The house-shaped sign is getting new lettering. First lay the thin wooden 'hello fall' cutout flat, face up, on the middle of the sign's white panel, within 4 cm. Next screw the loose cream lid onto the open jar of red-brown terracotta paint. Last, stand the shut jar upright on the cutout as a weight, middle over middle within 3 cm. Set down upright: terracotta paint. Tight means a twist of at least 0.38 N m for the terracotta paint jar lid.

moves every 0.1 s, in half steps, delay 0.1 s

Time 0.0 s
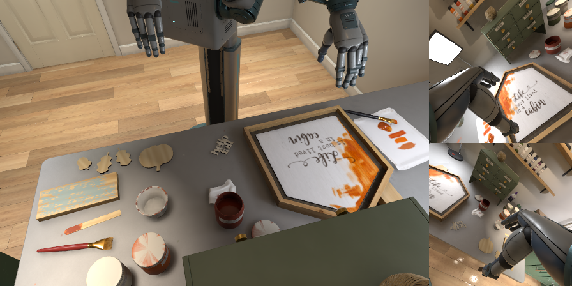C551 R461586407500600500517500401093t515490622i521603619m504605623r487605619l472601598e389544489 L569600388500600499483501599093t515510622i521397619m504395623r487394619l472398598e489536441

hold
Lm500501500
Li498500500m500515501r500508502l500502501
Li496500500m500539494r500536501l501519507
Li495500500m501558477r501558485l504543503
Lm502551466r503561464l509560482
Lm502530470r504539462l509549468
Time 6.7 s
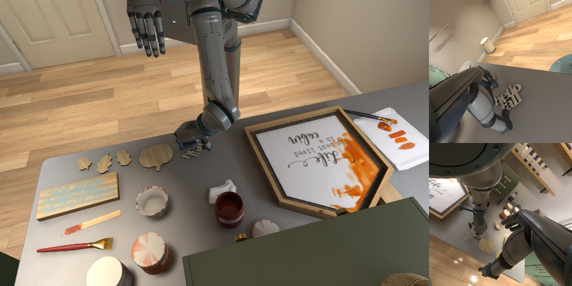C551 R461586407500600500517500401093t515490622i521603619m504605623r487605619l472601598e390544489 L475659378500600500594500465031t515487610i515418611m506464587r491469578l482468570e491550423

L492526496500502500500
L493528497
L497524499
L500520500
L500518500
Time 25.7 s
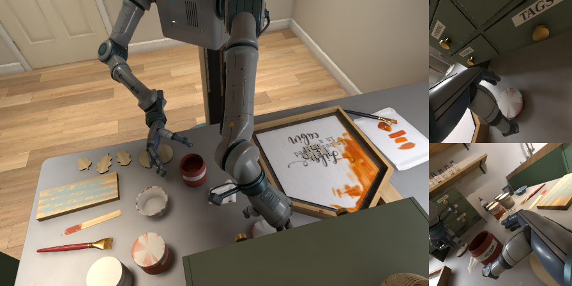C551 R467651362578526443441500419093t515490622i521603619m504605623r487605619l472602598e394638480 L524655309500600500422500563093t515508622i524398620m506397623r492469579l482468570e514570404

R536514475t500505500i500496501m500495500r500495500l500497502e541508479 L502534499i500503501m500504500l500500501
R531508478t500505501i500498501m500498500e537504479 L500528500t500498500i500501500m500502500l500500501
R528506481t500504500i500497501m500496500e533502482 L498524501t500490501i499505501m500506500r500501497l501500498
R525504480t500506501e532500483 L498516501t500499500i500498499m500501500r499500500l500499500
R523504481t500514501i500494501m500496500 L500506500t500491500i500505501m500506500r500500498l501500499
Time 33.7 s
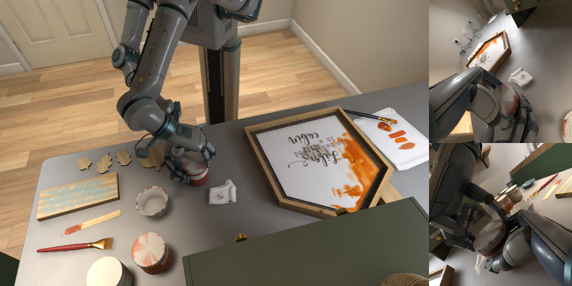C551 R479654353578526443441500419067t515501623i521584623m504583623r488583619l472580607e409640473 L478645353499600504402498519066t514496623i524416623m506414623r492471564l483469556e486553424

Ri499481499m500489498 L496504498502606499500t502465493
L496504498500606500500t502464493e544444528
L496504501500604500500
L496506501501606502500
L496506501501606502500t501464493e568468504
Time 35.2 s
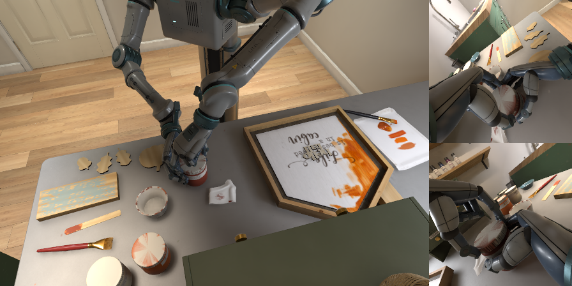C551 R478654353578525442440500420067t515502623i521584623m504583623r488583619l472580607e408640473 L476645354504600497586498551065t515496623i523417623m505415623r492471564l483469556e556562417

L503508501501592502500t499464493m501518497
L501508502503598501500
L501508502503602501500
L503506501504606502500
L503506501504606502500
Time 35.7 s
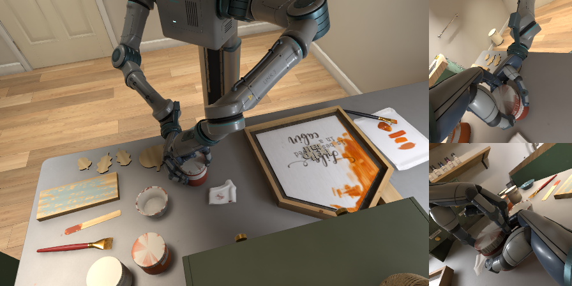C551 R478654353578526443441500419066t515502623i521584623m504583623r487583619l472580607e408640473 L477645355500600495590498457065t515496623i525417623m506415623r492471564l483469556e550579407

L502506499503608501500
L502506499502606499500
L502506499502606499500
L501506497502596499500
Rt497530496 L499506498502578499500
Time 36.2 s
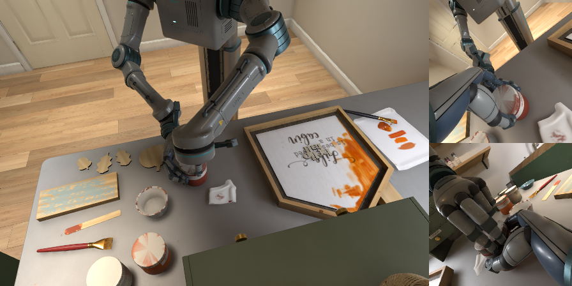C551 R478654353578526442441500420067t515502623i521584623m504583623r487583619l472580607e408640473 L478645355496600497525498403065t518496623i524416623m505415623r492471564l483469556e529582401

L500506500502550499500t493464492m502517496
L502506499502526499500t489464492
Lt487464492
Lt486465492i499520499
Lt485465492
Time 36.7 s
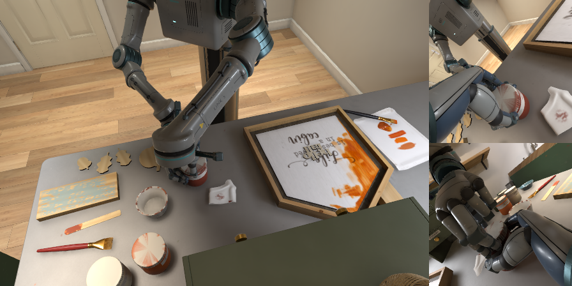C551 R478654353577526441439500420067t515502623i521583623m504583623r487583619l472580607e409640473 L478645354496600498497498400065t523495623i524415623m505415623r492471564l483469556e519584400

Rt498516499i500491500m500495499r500497500
Rt501500500i501500500m501500500r501500500 Lt484465492m503518497
Rt500498500i500502500m500502500r500502500l500502499
Rt499496499i500504500m500504500r500504500l500504499 Lt485466491
Rt499492499i500509499m500511500r500509500l500511496 Lt495468493m500522496
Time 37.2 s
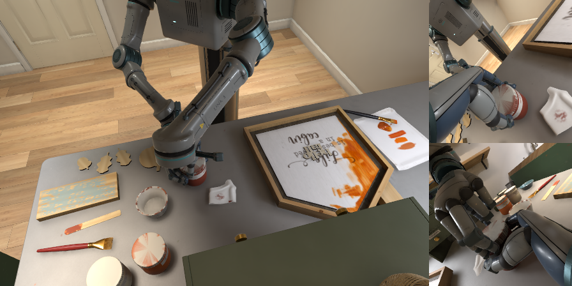C551 R478655353577526442440500420073t516499623i521588623m504586623r487586619l472582606e409640473 L479645354496600499496498400064t505493622i526416623m508412623r492471564l483469556e518584400

Rt499492499i500514497m500516500r500518499l500514495 L497504502t504469494
Rt500496499i500514496m500512500r500514500 Lt510470494m498524495
Rt500500499i500508498r500507500l500508496 Lt512469494i496518498
R489498508t500497500i500504499m500506500r500502501l500507496 Lt513469494
R470494521
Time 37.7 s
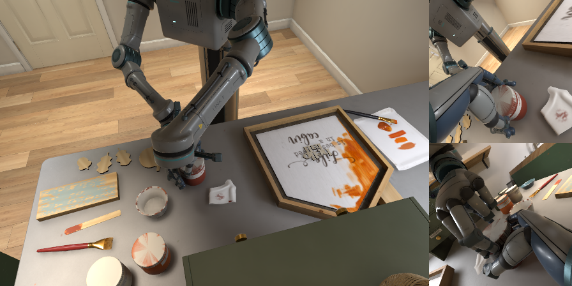C551 R479655353578526443441500419093t515493622i521603619m504600623r487602619l472597601e408640473 L478645354496600499495499400064t506493622i526416623m508412623r492471564l483469556e518585400

R449486535r500502500 L500490500t510467494i496519499e504502499
R432478550r500503499 L500464500
R428468555e419484549 L508442502499496498500
R433454551t500501500e424474545 L522432507500492500500t504466493m499521496
R446450542e436468535 L546444510500484500500
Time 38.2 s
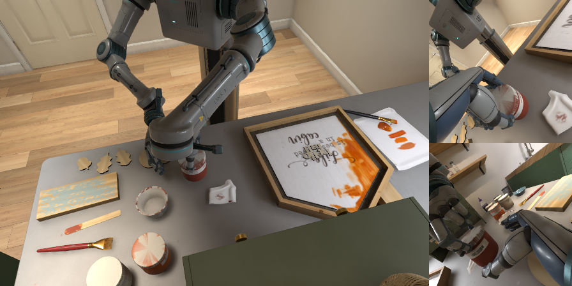C551 R463649365578526443441500419093t515489622i521604619m504605623r487605619l472601598e392638482 L480637355496600499496498400065t514495623i525416623m507414623r492471564l483469556e520582401

R462456529e451470524 L570470510500472500500
R480474516e473482514 L584490512500464500500
R490488507 L594496515501462502500
R498496501 L592498517501462502500
L592498517502462499500
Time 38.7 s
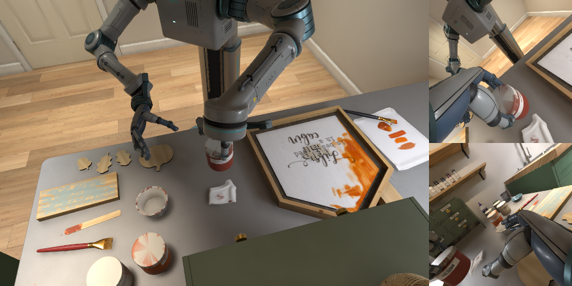C551 R456641370578526443441500419093t515490622i521604619m504605623r487606619l472601598e381632487 L500631358496600497525498403065t515495623i524416623m506414623r492471564l483469556e544576405

L592498517502464499500
L591498515500464500500
L592498517500462500500
L592498517502462499500
L591498515502464499500
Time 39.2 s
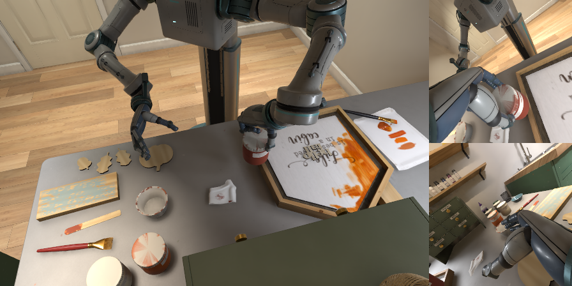C551 R456641370578526443441500419093t515490622i521604619m504605623r487606619l472601598e381632487 L525631363497600496557499418065t515495623i524416623m506414623r492471564l483469556e568581417

L591498515500464500500
L591498515500464500500
L594498515502462499500
L591496515501464497500
L591496515499464498500
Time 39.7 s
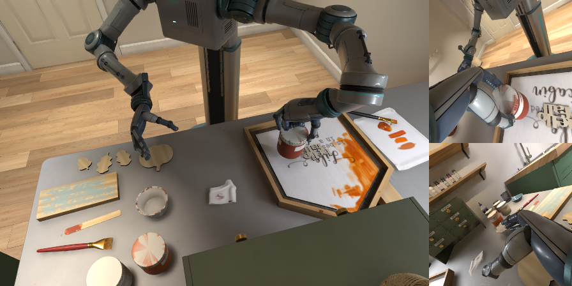C551 R456641370578526443441500419093t515490622i521604619m504605623r487606619l472601598e381632487 L551631367498600496582499443065t515495623i524416623m506414623r492471564l483469556e582594432

L582502513500464500500
L571512511502466499500
L549522507501472497500e511522529
L519526504499482498500
L503526501499490498500
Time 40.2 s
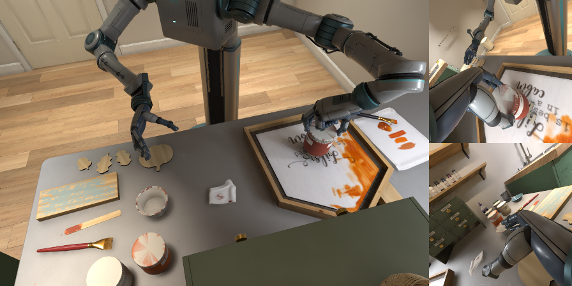C551 R456641370578526443441500419093t515490622i521604619m504605623r487606619l472601598e381632487 L569635370500600496595499470065t515495623i524416623m506414623r492471564l483469556e587604442

L497522499
L500514500500500500500
hold
hold
hold
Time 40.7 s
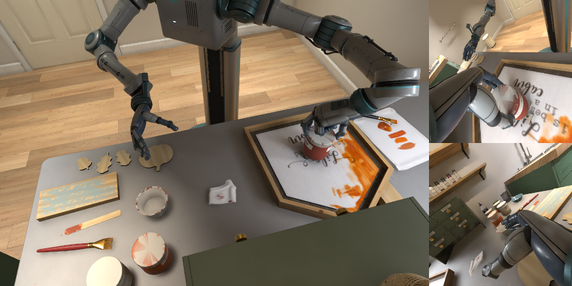C551 R456641370578526443441500419093t515490622i521604619m504605623r487606619l472601598e381632487 L569639370500600496596499472065t515495623i524416623m506414623r492471564l483469556e587606444

hold
hold
R498500501
hold
hold
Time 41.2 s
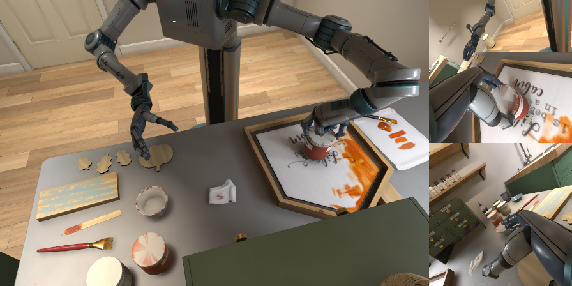C551 R455641370578526443441500419093t515490622i521604619m504605623r487606619l472601598e381632487 L569639370500600496596499472065t515495623i524416623m506414623r492471564l483469556e587606444

hold
L500504500
L500506500
hold
R500500500
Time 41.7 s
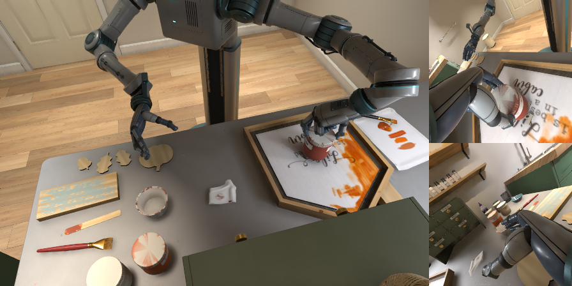C551 R455641370578526443441500419093t515490622i521604619m504605623r487606619l472601598e381632487 L569639370500600496596499472065t515495623i524416623m506414623r492471564l483469556e587606444

hold
hold
Lt501474496i497516500m500515498
L500500500t500491499i499505500m500505499
L500482500t500501500i500499500m500499500r499500500
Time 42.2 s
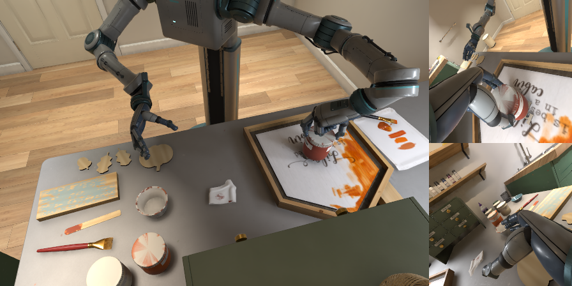C551 R455641370578526443441500419093t515490622i521604619m504605623r487606619l472601598e381632488 L569639370500600496596499472066t515495623i524415623m506413623r492471564l483469556e587606444

L500460500t500503500i500497500m500497500r500500501
L498436504t500505500i500496500m500495500r501500500
L494424509t500514498i500484496m500483499r500500504l500500502
L493426515t500514499i500484496m500483500r499498509l500501506
L493432517t500509499i500488497m500489500l499500510
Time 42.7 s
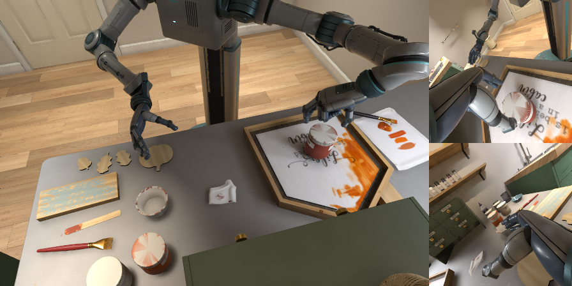C551 R455641370578526443441500419093t515490622i521604619m504605623r487606619l472601598e381632488 L568623372500600496596498472093t515509622i524400620m506398623r492471568l483469559e587602443

L491446516t500502500r499498508l499499507
L494464512r499499505l500498507
L496482505t500499500l500499505
Lr500499502
hold
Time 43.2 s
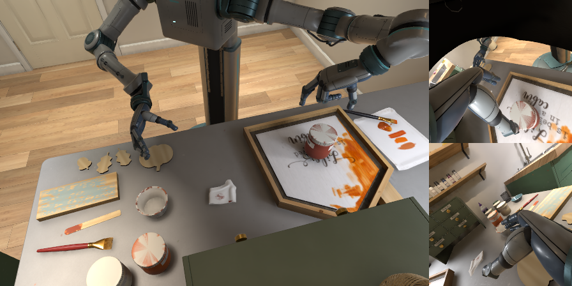C551 R455641370578526443441500419093t515490622i521604619m504605623r487606619l472601598e381632488 L566614374500600496596499472093t515510622i524396619m506395623r491469578l482468569e588600443

hold
Ll500499501
hold
hold
hold
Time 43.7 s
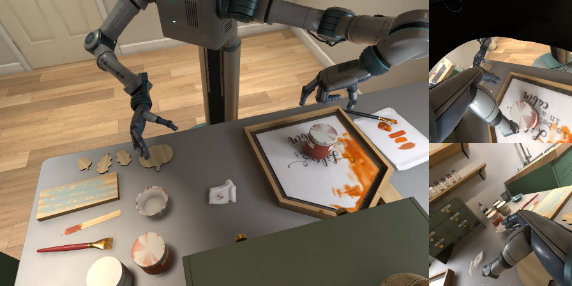C551 R455641370578526443441500419093t515490622i521604619m504605623r487606619l472601598e381632488 L567614374500600496596499472093t515510622i524396619m506395623r491468578l482467570e588599443

hold
hold
hold
hold
hold
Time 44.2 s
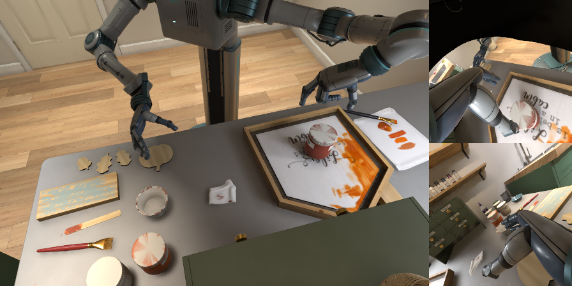C551 R455641370578526443441500419093t515490622i521604619m504605623r487606619l472601598e381632488 L567614374500600496596499472093t515510622i524396619m506395623r491468578l482467570e588599443

hold
hold
hold
hold
hold
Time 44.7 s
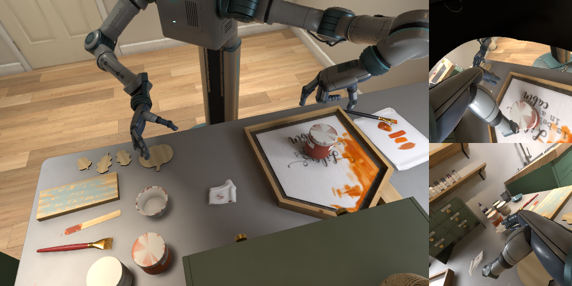C551 R455641370578526443441500419093t515490622i521604619m504605623r487606619l472601598e381632488 L567614374500600496596499472093t515510622i524396619m506395623r491468578l482467570e588599443

done
